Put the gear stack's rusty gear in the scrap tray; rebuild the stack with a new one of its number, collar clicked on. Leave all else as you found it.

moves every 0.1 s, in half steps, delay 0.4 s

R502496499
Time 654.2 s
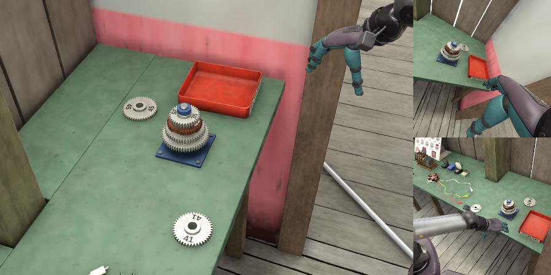C544 R564651452500600500429500570096t515488623i521606624m504606625r487607622l472604602e645557384

hold
Ri501500500r500489501l500498501
Ri502500500m501500500r500458494l502476507
Rm502500500r502437467l506446496
Rm502500500r503451448l507440468
Ri501500500l505464455
Rl501491466
Rl500501485
Rt500501500i500499500m500499500r500501495l500501494
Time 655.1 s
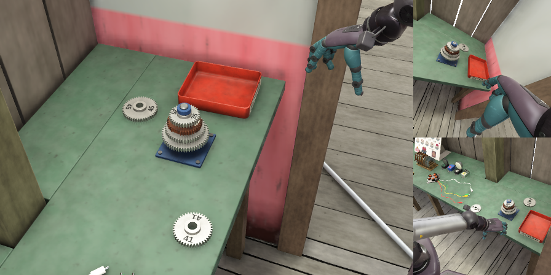C544 R564651452500600500429500570096t515488623i523605624m505606625r488560612l474574609e645557384

R488498497500498500500t500512501i500485501m500488500
R466500497500494500500i500485501
R434502498500488500500t500513501i500489500m500488500
R402506499501484502500t500505500i500497500m500495500
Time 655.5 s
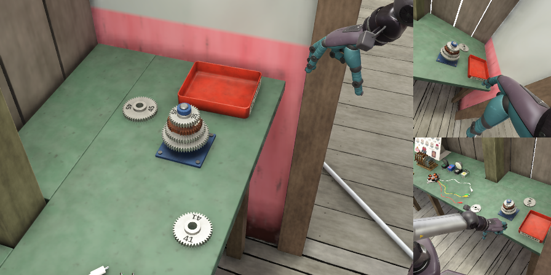C544 R564651452500600500429500570096t515488623i524605624m506606625r490539570l479539562e645557384

R377508496501482502500t500501500m501500500
R361510496503482501500t500507500i500497500m500497500r500500499l500500499
R361510496503482501500t500502500i500499500m500499500r500501500l501500500
R369508495503484501500t500507500i500497500m500496500r500500499l500500499
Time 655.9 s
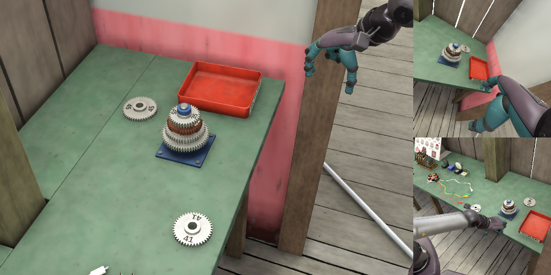C544 R560651452500600500427500569076t515500624i524590625m506594625r490540566l479539560e643557386

R391506495501488502500t500498500i500502500m500499500r500500501l500500501e430526565
R417504494501492502500i500502500
R446502497501494502500
hold
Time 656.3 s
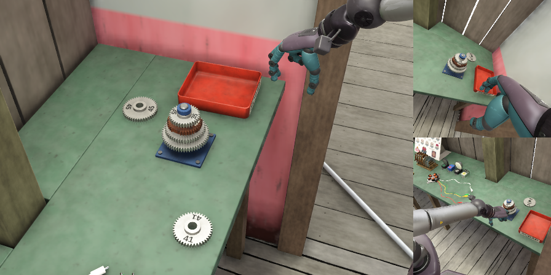C544 R540653452500600500421500561068t515506624i524588625m506591625r490540566l479539559e632559398

R488496498r500500499
hold
hold
hold
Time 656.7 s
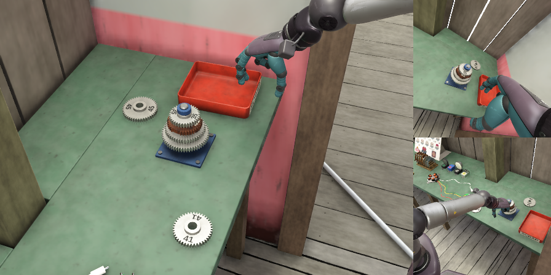C544 R525655452499600500418499557069t515505625i524589625m506589625r490540567l479539560e623563406

hold
hold
R504494498
hold
R504492498
R504494498
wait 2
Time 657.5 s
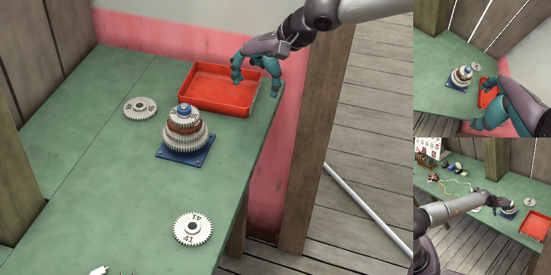C544 R523654452499600501417499556070t515504625i524589625m506589625r490540566l479539560e622563407

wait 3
R481496502t500511500i500488500m500488500
R457496506
R417498510t500510500i500490500m500494500
R388498513t500503500m500496500
R369500515500502500500t500502500
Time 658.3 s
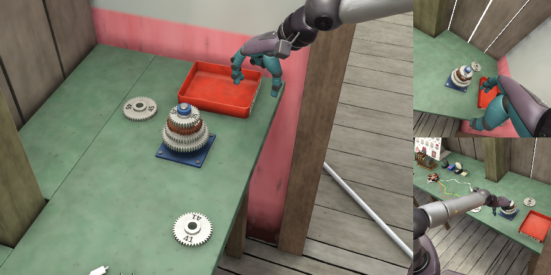C544 R523654451499600501417499556070t515504625i524589625m506589625r490540566l479539560e622563407

R360502514502504499500t500505499i500496499m500495499l500500499e385556547
R367508514502504499500t500501500i500500499m500499500e387560540
R381516512502504499500i500501500e394560532
R411522510t500499500e414552524
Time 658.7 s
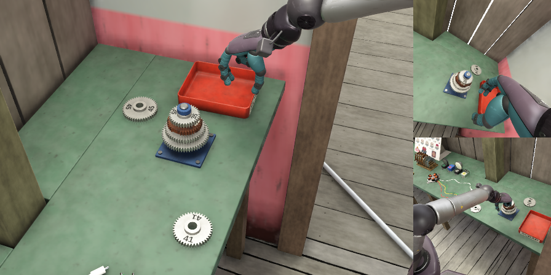C544 R514654453499600500417499556047t515516625i524577626m506579626r490540566l479539560e615566411

R440524506m500501500l500500501
R467518503501502502500
hold
hold
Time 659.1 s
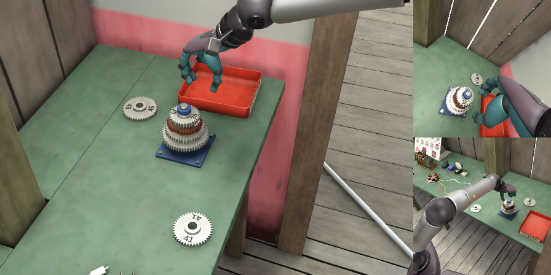C544 R493656455500600500418500557043t515517624i524576625m506576625r490540566l478539559e598574418

hold
hold
hold
hold
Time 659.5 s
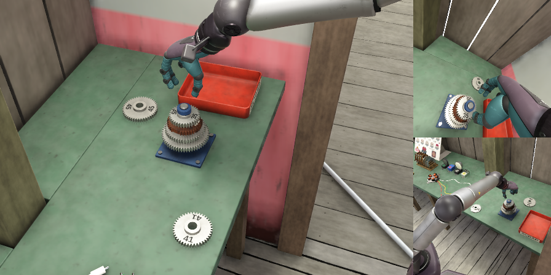C544 R485659456500600500419500558044t515517624i524576625m506576625r490540566l478539560e591579419

hold
R504520498
R504544498
R504566498
R504570498
R504560498
R504544498t500506500i500494500m500494500
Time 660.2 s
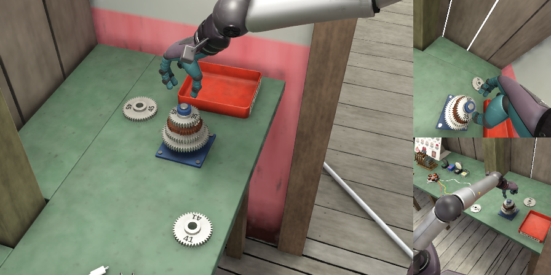C544 R484660456499600501419499558044t515517624i524576625m506576625r490540566l478539560e590579419

R504526500t500512500i500488500m500488500
R502512499t500511500i500488500m500488500
R502504499t500510500i500489500m500489500
Rt500503499i500497499m500497499l501500499
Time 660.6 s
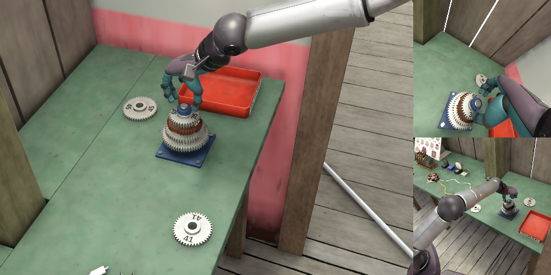C544 R485670456499600501419499558044t515517624i524576625m506576625r490540566l478539560e588581420

Rt502516495i498493497m500493496r500500498l501500498
R504502498t503528489i498488495m499488493r500500497l501500497
Rt503531488i498485495m499485493r500500497
Rt503531488i498484495m499484493r500500497l501500497
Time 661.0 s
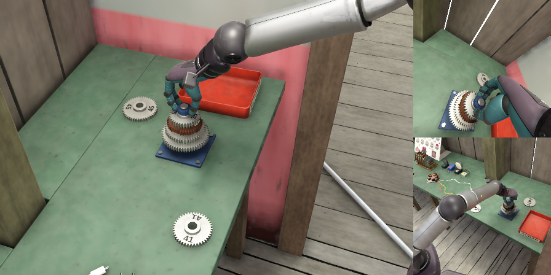C544 R485674456499600501419499558025t515526625i524566626m506566626r490540566l478539560e586582420

Rr500500497
Rr500500497l500500498
Rt504530488r500500497l500500498
hold
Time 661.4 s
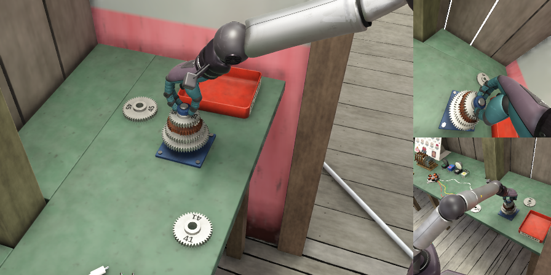C544 R485674456499600501419499558022t515528624i524565625m506566625r490540563l479539557e586582420

Rr500501498l500501498
R502494499
R502490499
R502484499i497484495r499501499l500501499
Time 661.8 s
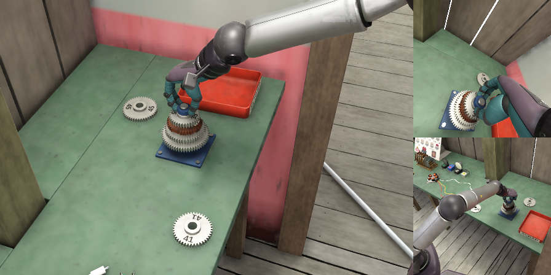C544 R485674456499600501419499558022t515528624i524565625m506566625r491540559l479539554e586582420

R502480499
R502476499
R502472499r500501499l500501499
R502464499
R502454499t503528489r500502499
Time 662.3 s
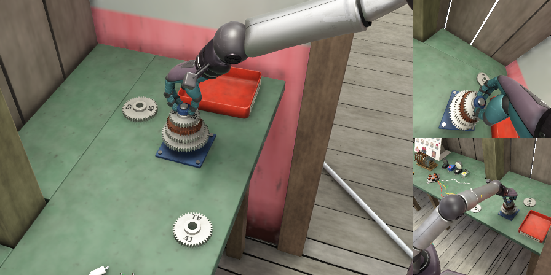C544 R485674456499600501419499558022t515528624i524565625m505566625r490541557l479540552e586582420

R503462501t503526490i498486495m500487495e509500505
R503464501t502524492i498487496m500488496e509502505
R503470501t502522492i498488496m500489496
Rt502521493
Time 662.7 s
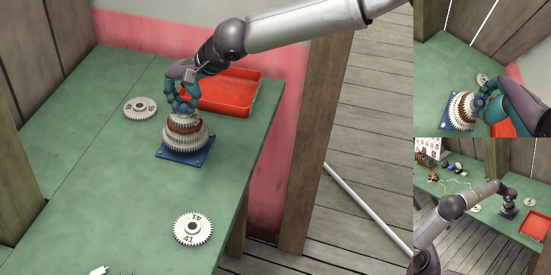C544 R485671456499600501419499558022t515528624i524565625m505565625r490542556l478542551e587581420

Rt502520494i498489497m500490496
hold
hold
R497498477500496500500t502520494m500491496
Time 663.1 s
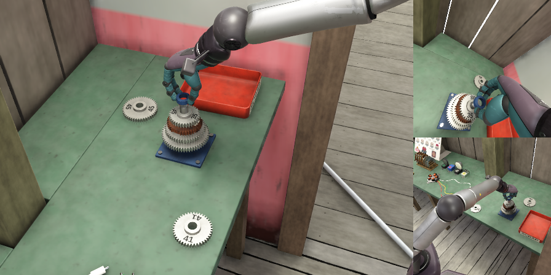C544 R485665456499600501419499558022t515528624i524565625m506565625r490543556l478542551e589580420

R487500454500492500500t502518495i498490497m500492497
R473500418500486500500t502517495i498491497
R464502391500480500500t501516496m501493498
R458508372500476500500i499492498
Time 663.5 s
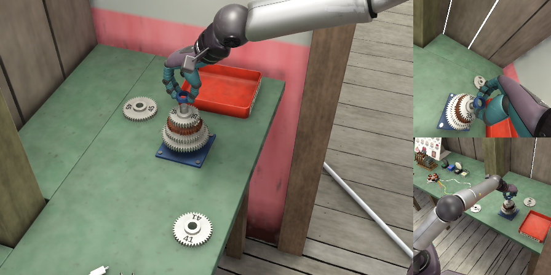C544 R485665456499600501419499558023t515527624i524565625m506565625r490543556l478542551e589580420

R457516364500474500500t501515496e458500474
R458540368500476500500m500493497e451510477
R462564381500478500500
R470596404498482501500
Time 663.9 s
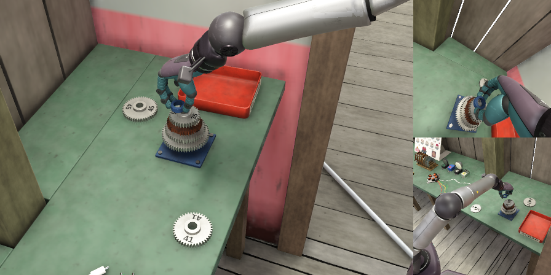C544 R481665446499600501416499553023t515527624i524565625m506565625r490543556l478542551e587579417

R477616427498486501500t502514496
R488624451498490501500m499494498
R494620470
R499602483e437542481
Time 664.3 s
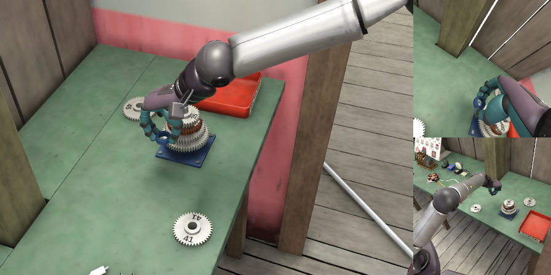C544 R474671426500600501409499542023t515527624i524565625m507565625r490543556l478542551e581579413

R501582493e449536483
R503558497e461530486
R502540499t501511497i499494498m500495498
R502522499t500504499i500498499m500498499
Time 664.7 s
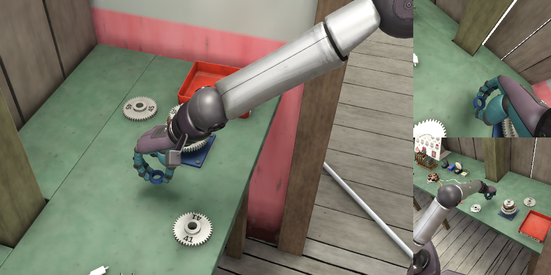C544 R471689417500600500407500536023t515527624i524565626m506565625r490543556l478542551e570584410

R503510501t500499500i500501500m500501500
R503502501t500497500i500503500m500503500
Rt500495500i500505500m500505500
Rt500494500i499506500m500506500r500498504l500498504
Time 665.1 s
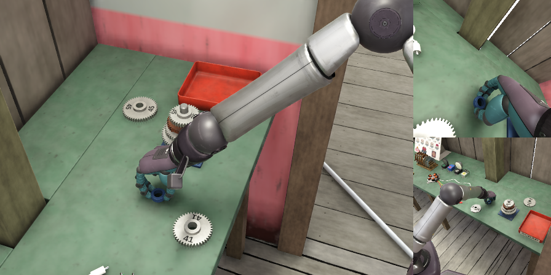C544 R471701416499600500407499536023t515527624i524565625m506565625r490543556l478542551e564588407

Rt500493501i499506500m500506500r500499503l500499503
Rt500493501m500505500r500498506l501498505
Rt500493501i500503500r500499504l500500503
R504498500t500486501i500507500m500506500r500500504l500500503
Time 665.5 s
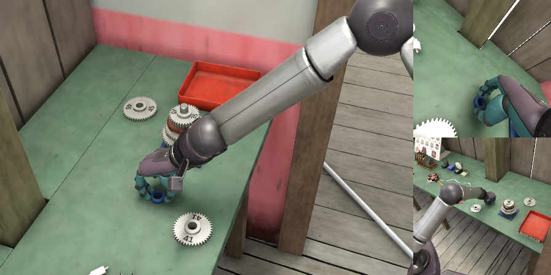C544 R471702416499600500407499536028t515526624i524568625m506568625r490543556l478542551e563589407

R504482500t500471499i500519500m500517500r500500502l500500502
R504456500t500463497i500520500m500520500r500500502
R503418503t500472496r500500502l501500501
R505386507t500497500r500500502l501500501
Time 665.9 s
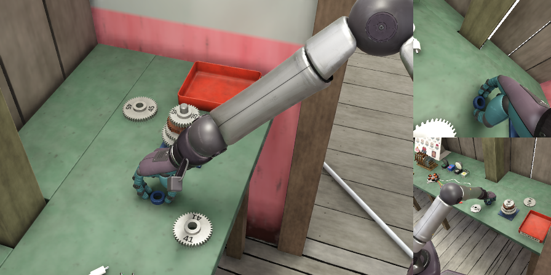C544 R470702416499600500407499536036t515523624i523574625m506574625r490541562l478540556e563589407

R508366514500502500500t500509502i500501500r500499501
R510358524500504500500t500511502l500499501e564462523
R515360539500506500500t500506501e564466523
R523370558500510500500e561470521
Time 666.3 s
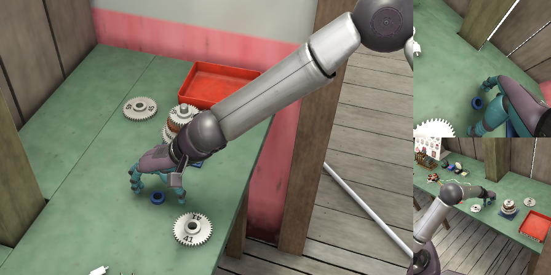C544 R471698416499600500407499536092t515488622i524595625m506594625r490541565l478540558e566587408

R531392582500516500500e557480521
R541420604500520500500e550488524
R546450622500522500500e540500528
R550474631500524500500e533508531
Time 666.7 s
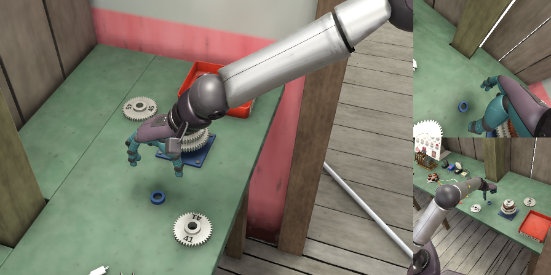C544 R472677419499600500407499538083t515497624i524596625m506596625r490540566l479539559e576580411

R550496631500524500500e525516533
R547514624500522500500e515522535
R536540593500518500500e500528530
R524562561e487530525
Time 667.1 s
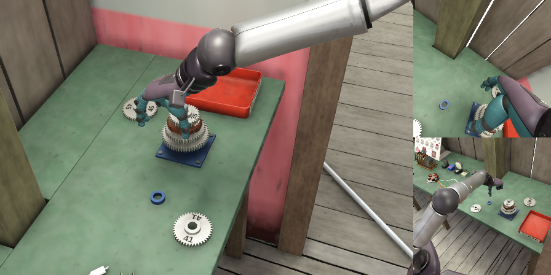C544 R476664433499600500411499546083t515498624i524596625m506596625r490540566l478539560e585577414

R513570529e479530518
R507566512e477526512
R505550502e479520507
R504536500t500507500i500494500m500494500e483516505
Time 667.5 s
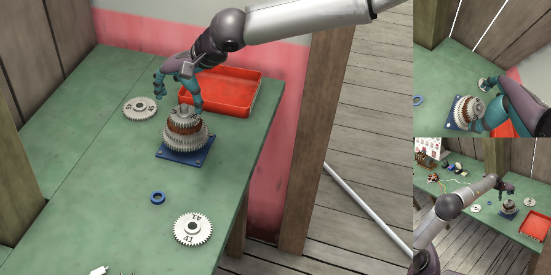C544 R483665452499600500417499556083t515498624i524596625m506596625r490540566l478539560e589579419

R502522499t500513500i500488500m500488500e486512504
R502510499t500513500i500488500m500488500
Rt500503500i500499500m500499500
Rt500510500i500497500m500497500r500501499l501500499
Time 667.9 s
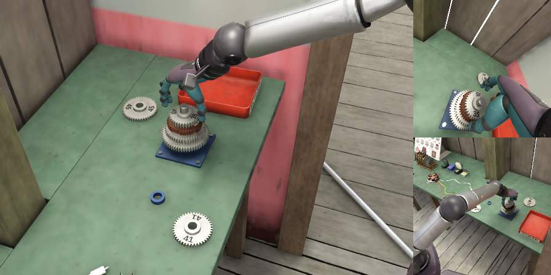C544 R485676456499600500419499558083t515498624i524596625m506596625r490540566l478539560e586583421

Rt501522498i499491500m500491499r500500497l501500497
Rt502528497i499486500m500487498
Rm500487498r500500497l501500497
Rt502529495i499483499m500484497r500500497
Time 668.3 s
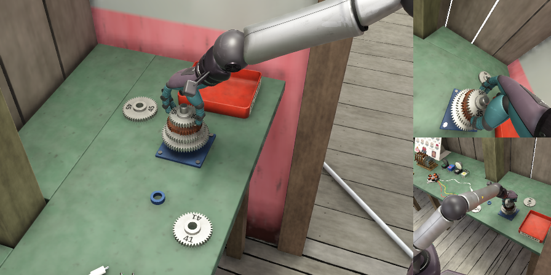C544 R485678456499600501419499558064t515507624i524587625m506587625r490540566l478539560e585584421

Rr500500497l500500498
Rr500500497l500500498
R503496501l500500498
R503484501r500501497l500501498
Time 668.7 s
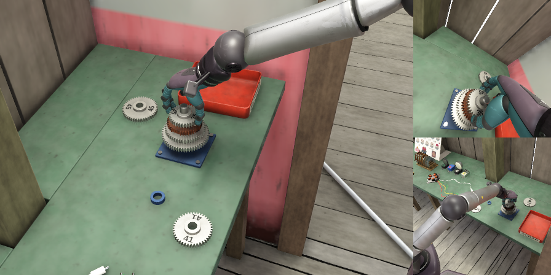C544 R485678456499600501419499558061t515510625i523586626m506587625r490540563l479539556e585584421

R503466501
R502448499
R502432499r499501499l500501499
R502426499
R499428498
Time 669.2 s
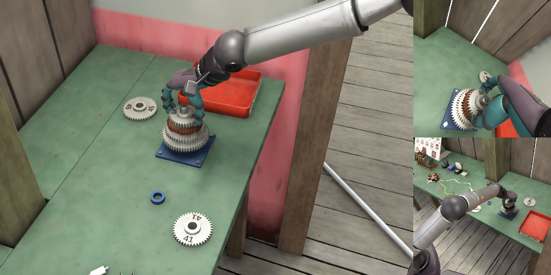C544 R485678456499600500419499558061t515510625i524586626m506586625r491540558l479539553e585584421

R479434487500496500500r500502499l500501499
R456442473500492500500
R422462455500486500500e451532502
R397482442500482500500e429550502
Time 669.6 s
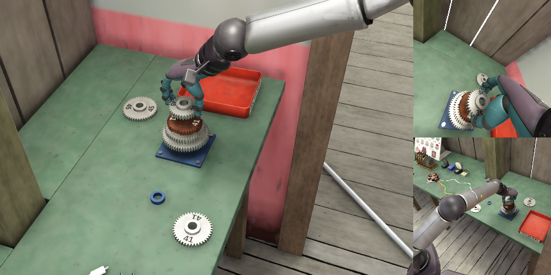C544 R485671456499600500419499558061t515510625i524586626m506586625r490541557l478541552e587581420

R381504431500480500500e410566499
R379524430500480500500e401576492
R389552434501482502500e402584490
R405580445501486502500
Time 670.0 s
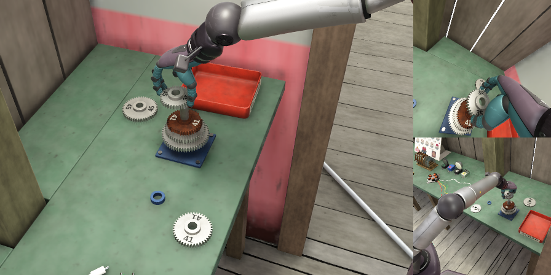C544 R479662453500600500417499556061t515510625i524586626m506586625r490543556l478542551e586581419

R427606457501488502500
R448624470
R470628480
R484622487501498502500
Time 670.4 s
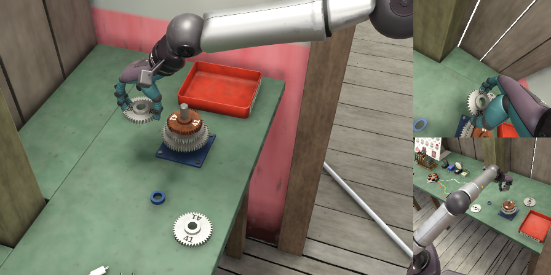C544 R461665443500600500412500547061t515510625i524586626m506586625r490543556l478542551e572591419

R492602492
R498580496
R501556497
R503540501t501523497i499488499m499488498e490536507
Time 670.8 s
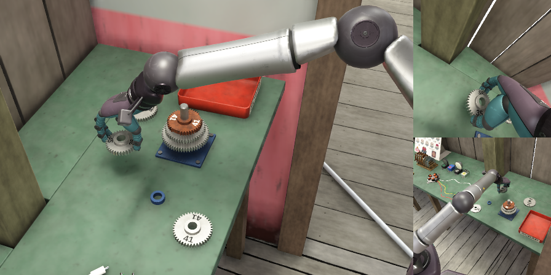C544 R450684437500600500409500542061t515510625i524586626m506586625r490543556l478542551e561603417

R503522501t500508500i500496500m500496500
R503510501t500499500i500501500m500501500
Rt500497500i500503500m500503500
Rt500496500i500505500m500505500
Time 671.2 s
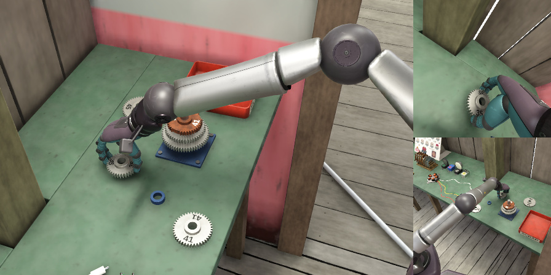C544 R449699436499600501409499542061t515510625i524586626m506586625r490543556l478542551e557610417

Rt500491500i500507500m500507500r500498504l500498504
Ri500503500m500503500r500499503l500499503
Rt500493499i500499500r500498506l501498505
Ri500498500m500498500r500500504l501500503
